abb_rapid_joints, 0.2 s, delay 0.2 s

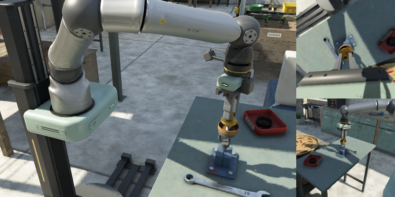R joints 45 52 71 86 -50 78 -129, 605 -44 183, 0 -1 -100, 37 93 -1, 19. Torso joints 484. Camera 625 -705 576, -32 82 -48, 93 36 -2
MoveAbsJ [45.5,51.9,71.0,86.1,-49.7,78.1,-128.9], vmax, fine, tool0;
g_MoveTo 18.7;
Set_torso [483.9];

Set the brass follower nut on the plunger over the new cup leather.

MoveAbsJ [45.8,51.9,71.2,86.5,-49.8,77.4,-128.9], vmax, fine, tool0;
g_MoveTo 0.0;
